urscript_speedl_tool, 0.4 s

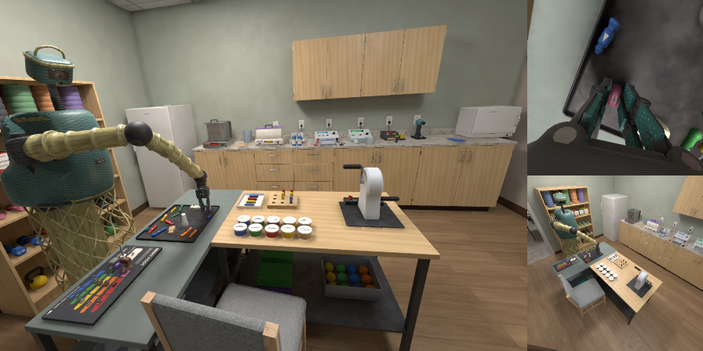R -438 681 1349, 0 100 0, -100 0 -3, 22. Base. Camera 712, -2 33 94, 100 6 0

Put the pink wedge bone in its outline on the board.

speedl(in_tool([-0.001, 0.000, 0.033, 0.00, 0.00, 0.00]), a=5)
rq_move(206)
set_base([0.000, 0.000, 0.000])
